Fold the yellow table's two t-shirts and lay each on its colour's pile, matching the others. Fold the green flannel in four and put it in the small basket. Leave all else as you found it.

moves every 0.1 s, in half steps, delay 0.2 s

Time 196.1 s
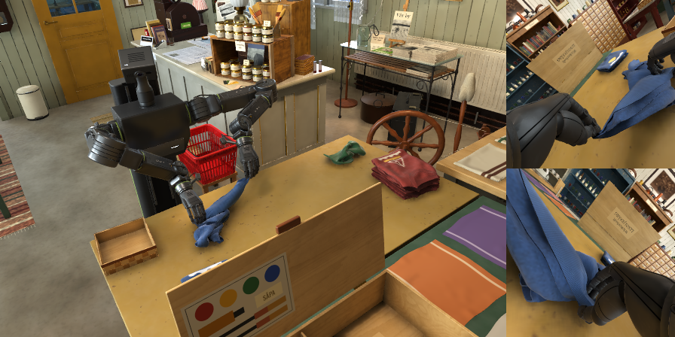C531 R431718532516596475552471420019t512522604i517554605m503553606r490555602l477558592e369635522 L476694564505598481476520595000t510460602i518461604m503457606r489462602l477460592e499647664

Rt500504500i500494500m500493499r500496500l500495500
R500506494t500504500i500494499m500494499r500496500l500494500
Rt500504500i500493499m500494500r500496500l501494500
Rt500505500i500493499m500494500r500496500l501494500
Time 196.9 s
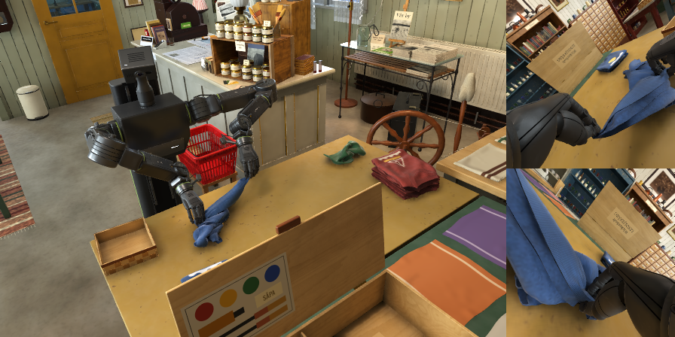C531 R432718531516595475552470420002t512528605i518543606m503542607r490545602l477543592e369636522 L476694564505598481476520595000t510460602i518461604m503457606r489462602l477460592e499647664

Rt507542474i497476487m502486492
hold
Ri497475486m502485491
hold
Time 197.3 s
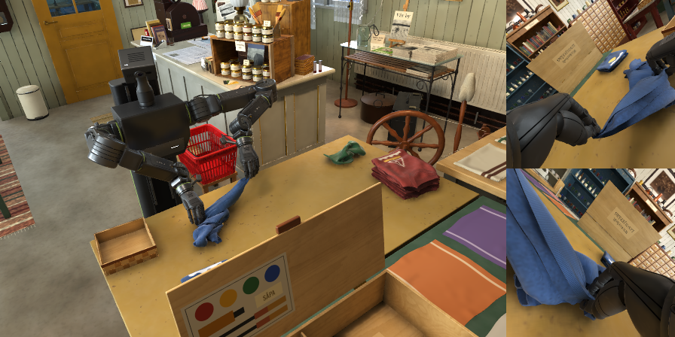C531 R432719531516596475552470420000t513531605i518543606m503541606r490538602l477540592e369636522 L476694564505598481476520595000t510460602i518461604m503457606r489462602l477460592e499647664

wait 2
R492490500m502486492 L498496498498500500500
R488476498500498500500 L498492498498502500500
R486462498500496500500e478468501 L496488496
R486454498e474460501 L496486498498502498500
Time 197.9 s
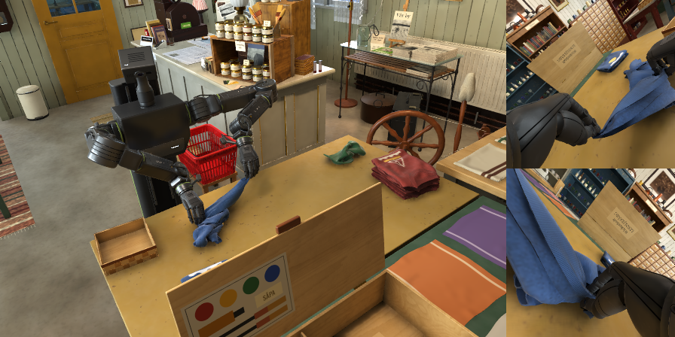C531 R432718531516596475552470420000t514532604i518543606m503540606r490538602l477540592e368636522 L476694564505598480476520595000t510460602i518461604m503457606r489462602l477460592e499647664

R486450498500496500500e470460503 L496484496496504498500
R488448496500496500500e466460501 L498482496
R486446496500494500500e462460503 L498480494496504500500
R486444496e460458503 L498478494496504498500
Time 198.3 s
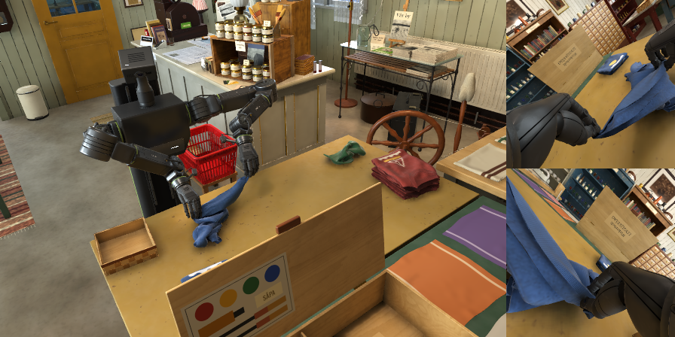C531 R430710530516595475554470421000t514532604i518543606m503540606r490538602l477540592e364629522 L476692563505598478478522595000t510460602i518461604m503457606r489462602l477460592e499647664

R486440496500494500500e456458505 L498476494496504498500
R486436494e454458506 L498472492496504498500
R486434494498494498500e450458508 L498468492494504500500
R486432492498494498500e448460510 L498466490494504500500
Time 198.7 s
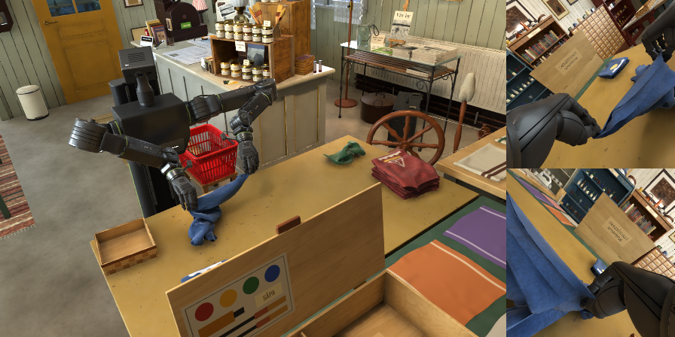C531 R428700529517596476557470423000t514532604i518543606m503540606r490538602l477540592e357622523 L476688562505597476481524595000t510460602i518461604m503457606r489462602l477460592e499646664

R486430492496494498500e446462512 L498460488494504500500
R488428490496494498500t505539475e445464514 L498456488494504498500
R488428488496494498500e445466514 L498454486494504498500
R490426486498494496500e445468516 L498450486494504498500
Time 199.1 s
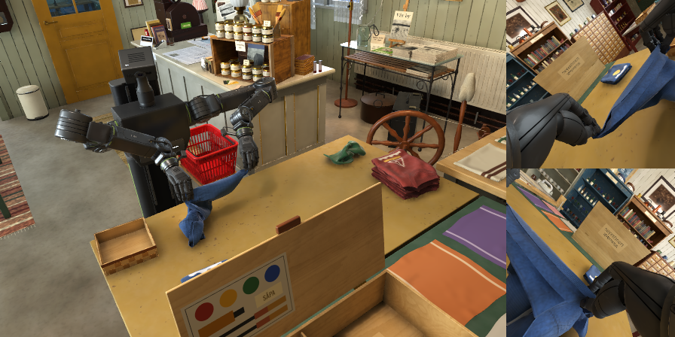C531 R426688528519595475559469426000t514532604i518544606m503540606r490538602l477540592e347614525 L476682560504596473483528595000t510460602i518461604m503457606r489462602l477460592e498645664

R490426486498494496500 L498448486492504500500
R493428484496494496500 L498446486492504500500
R493432484496494498500 L499446484494504500500
R495434484496494498500 L499444484494504498500
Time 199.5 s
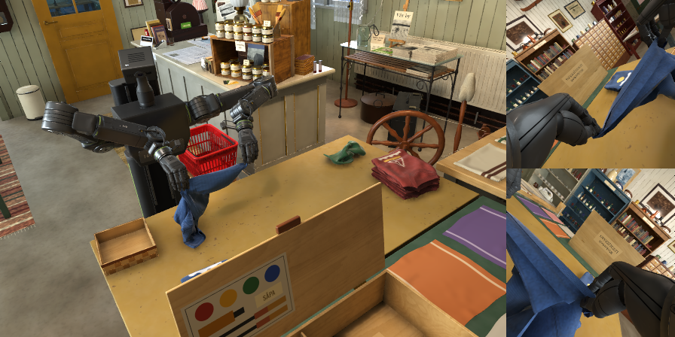C531 R424675525522594474561466429000t514532604i518544606m503540606r490538602l477540592e338609528 L476673557504595469486531594000t510460602i518461604m503457606r489462602l477460592e498642663

R495438484498494498500e463484517 L499444484
R496440486498494496500 L498444486494502498500
R496442486 L498446486494502500500
R496446486498496498500 L498448486494504500500
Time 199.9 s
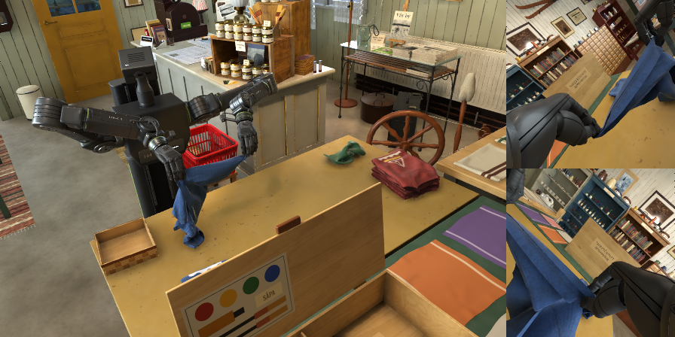C531 R424665522524593473563464431000t514532604i518544606m503540606r490538602l477540592e330606530 L476664554504594466488534593000t510460602i518461604m503457606r489462602l477460592e498639661

R498450486498496498500 L498450486
R498452486496496498500 L498450486496502498500
R498454486496496498500 L498452486496502498500
R498458488498496498500e488492510 L496454488496502500500
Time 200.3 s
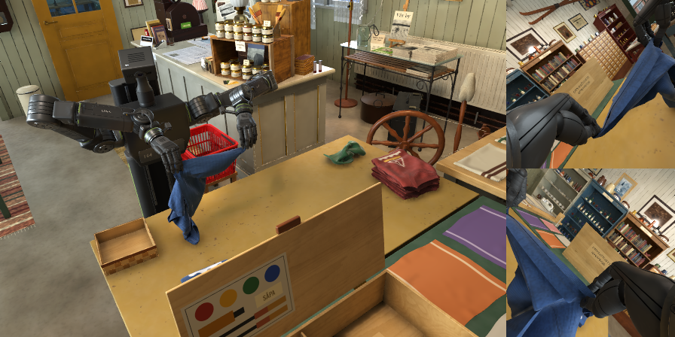C531 R424654519526593473565463434000t514532604i518544606m503540606r490538602l477540592e325604532 L476654551504593463490537592000t510459602i518461604m503457606r489462602l477460592e498635659

R498472492 L498468494496502500500
hold
R498496500 L498494500
hold
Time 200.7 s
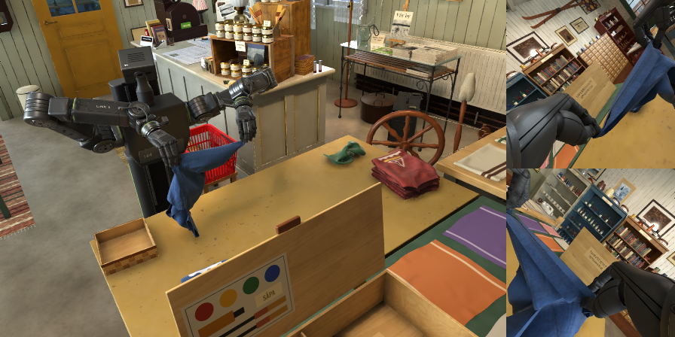C531 R424647517527592472566461436000t514532604i518544606m503540606r490538602l477540592e322603534 L476647549504592461491539592000t510459602i518461604m503457606r489462602l477460592e497632657

hold
hold
hold
hold
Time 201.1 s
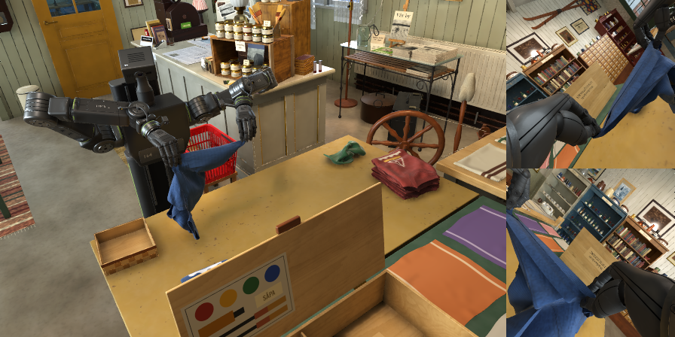C531 R424647517527592472566461436000t514532604i518544606m503540606r490538602l477540592e322603534 L476647549504592461491539591000t510459602i518461604m503457606r489462602l477460592e497632657

hold
hold
hold
hold
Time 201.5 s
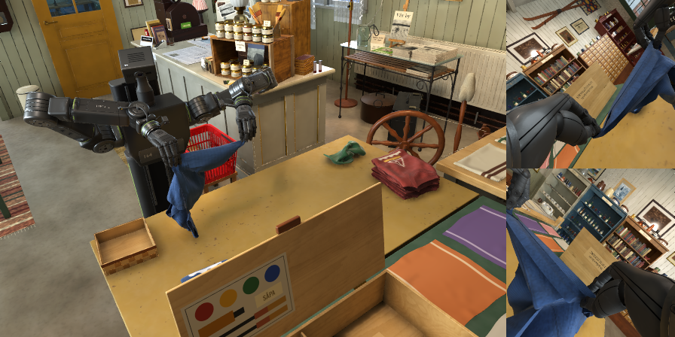C531 R424647517527592472566461436000t514532604i518544606m503540606r490538602l477540592e322603534 L476647549504592461491539591000t510459602i518461604m503457606r489462602l477460592e497632657

L498498502
R498492502 L498494502
R498484502e500486500 L498484502e500484498
R496472502e500474500 L498472502e500470498
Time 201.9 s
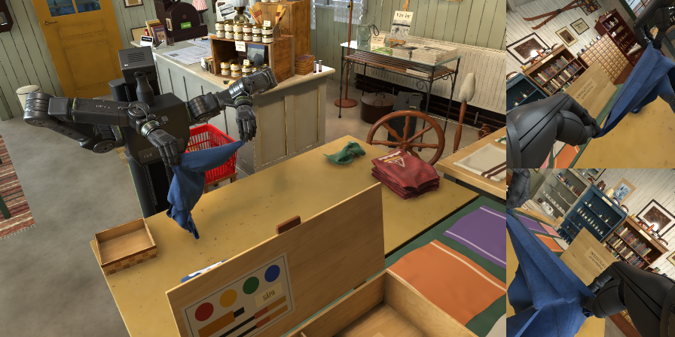C531 R424647517527592472566461436000t514532604i518544606m503540606r490538602l477540592e322603534 L476647549504592461491539591000t510459602i518461604m503457606r489462602l477460592e497632657

R496460502e500460498 L498460502e500458498
R496448502e500454498 L498450502e500450498
R498438502e500448500 L498440502e500444496
R498436500e500446502 L498436502e500444496
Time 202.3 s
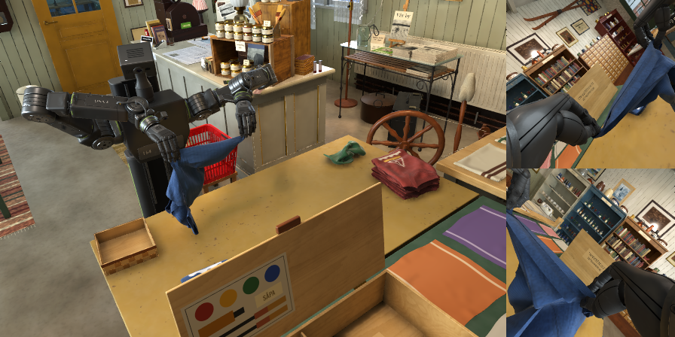C531 R424642517527592472566461436000t514533604i518544606m503540606r490538602l477540592e322599534 L477642549504592461491539591000t510459602i518461604m503457606r489462602l477460592e497628657

R498442500e500448502 L498440502e500446496
R498446502e500450500 L498446502e500448496
R498448502e500450500 L498448500e500448498
R498450502e502452498 L498450500e500450498
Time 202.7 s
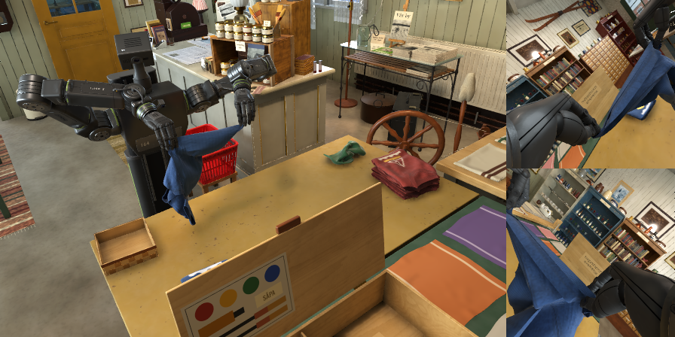C531 R424631517527592472566461436000t514533604i518544606m503540606r490538602l477540592e322589535 L477631549504592461491539591000t510459602i518461604m503457606r489462602l477460592e497618657

R496450502e500452498 L496450502e500450498
R496448502e500450498 L496448502e500450498
R496446502e500448500 L498446502e500448498
R498448502e502450498 L498448502e500448498
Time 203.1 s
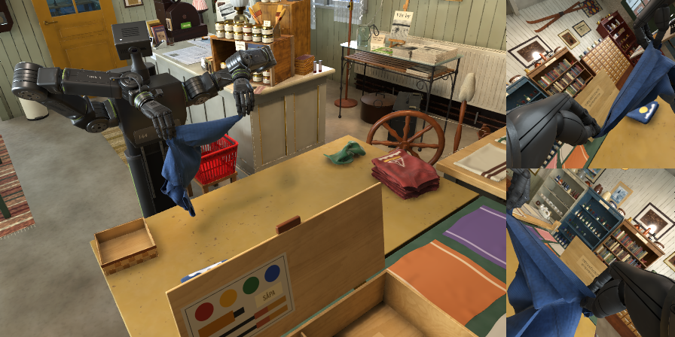C531 R424622517527592472566461436000t514533604i518544606m503540606r490538602l477540592e322580535 L476622549504592461491539591000t510459602i518461604m503457606r489462602l477460592e497609657

R498450500e502450498 L498450502e500448498
R498450500e502450498 L498448502e500448498
R496448500e502450500 L498448502e500448498
R496450502e502450500 L498450502e500450498
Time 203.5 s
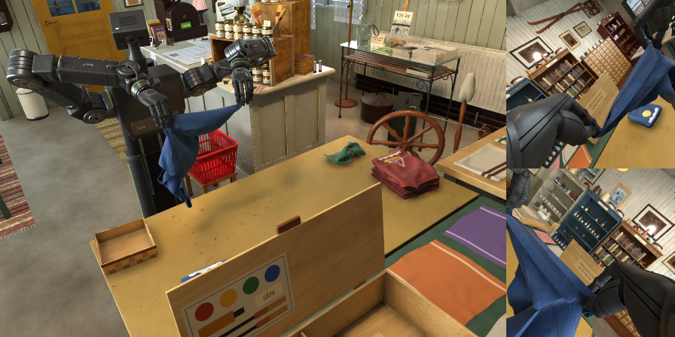C531 R424614517527592472566461436000t514533604i518544606m503540606r490538602l477540592e322571535 L476614549504592461491539591000t510459602i518461604m503457606r489462602l477460592e497600657

R496448502e502450500 L496450502e500450498
R498448502e502452498 L496448502e500450498
R498448502e502452498 L498448502e500450496
R498450502e502452498 L498450502e500450498
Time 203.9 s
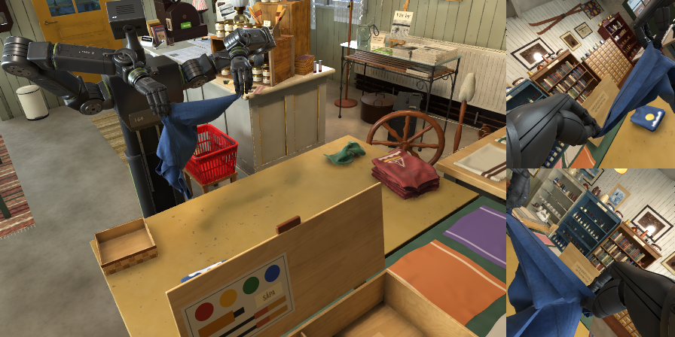C531 R424604517527592472566461436000t514533604i518544606m503540606r490538602l477540592e322562535 L477604549504592461491539591000t510459602i518461604m503457606r489462602l477460592e497591657

R496452502e502452498 L498452502e500450498
R496460502e502452496 L496458502e502452498
R496470502e502462496 L496468502e502462498
R498482502e502478496 L498482500e500476498
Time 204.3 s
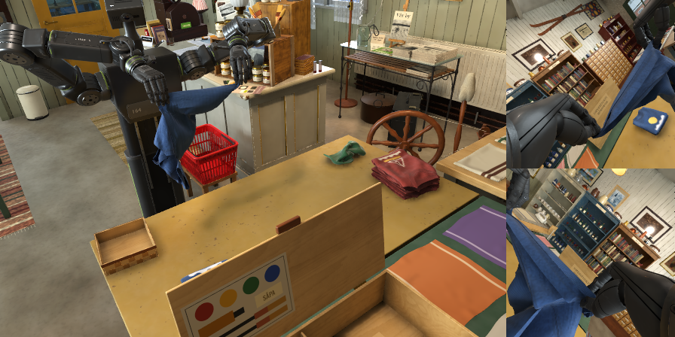C531 R424595517527592472566461436000t514533604i518544606m503540606r490538602l477540592e322553535 L477595549504592461491539591000t510459602i518461604m503457606r489462602l477460592e497582657

Re502492498 L498492500e500490498
hold
hold
hold
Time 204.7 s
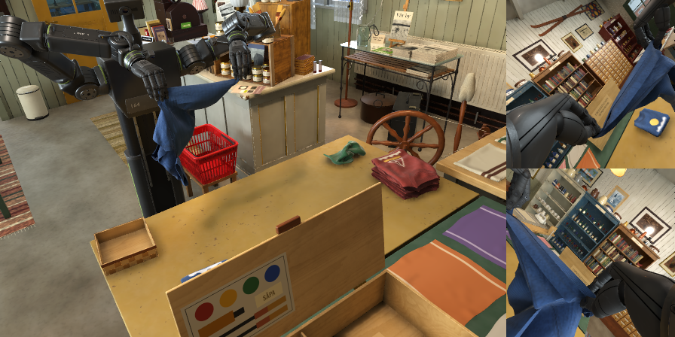C531 R424592517527592472566461436000t514533604i518544606m503540606r490538602l477540592e322548534 L477592549504592461491539591000t510459602i518461604m503457606r489462602l477460592e497577657

R496496502
hold
R496500500498498498500i496473485
R496508500496494496500 L496496498
R496516500494490492500 L496494494
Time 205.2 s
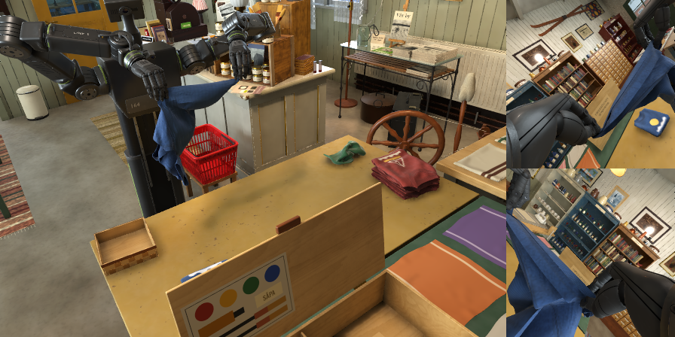C531 R424592517527592472566461436000t514533604i518544606m503540606r490538602l477540592e322548534 L477592549504592461491539591000t510459602i518461604m503457606r489462602l477460592e497577657

R498520500494486490500 L494492492
R498524500492484488500 L494490490
R500528500492482486500 L494490490
R500530502490482486500 L494490488
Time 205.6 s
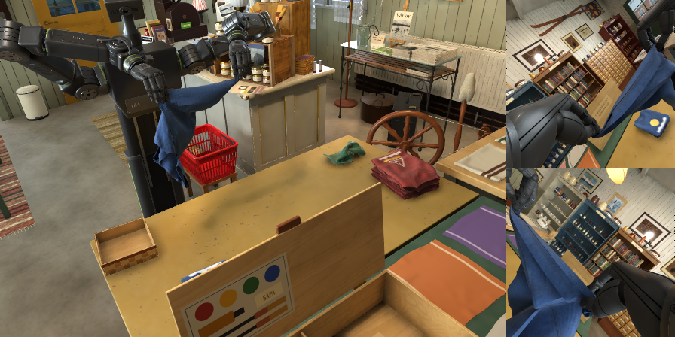C531 R424595517532590471568457440000t514533604i519544606m503540606r490538602l477540592e320551532 L476591548504592461491539592000t510459602i518461604m503457606r489462602l477460592e497576656

R502532500490480486500 L494488488
R504536500491480484500 L494486486
R506540500491478484500e487560468 L492486486
R508542500489476482500e489566468 L493486484
